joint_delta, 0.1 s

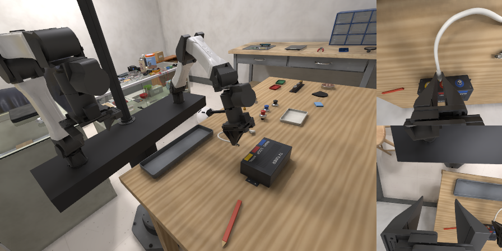R joints 9 -7 99 88 89 13, 247 -258 1029, -1 1 -100, 8 100 1, 75. L joints 24 43 74 42 94 14, 511 106 852, 35 -7 -93, 15 99 -2, 11. Camera 759 -407 1289, -58 63 -52, 78 61 -13

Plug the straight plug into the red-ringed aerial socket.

L494531462511505509490
